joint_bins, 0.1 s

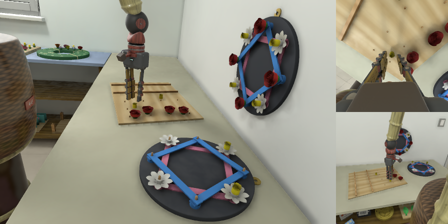R joints -18 27 40 90 -1 22 -33, 532 157 844, 0 -1 -100, 78 -62 1, 31. Torso joints 313. Base. Camera 513 -656 1161, 18 89 -42, 98 -15 10

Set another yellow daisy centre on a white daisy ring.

128 130 128 127 128 127 128 60 128 128 128 128
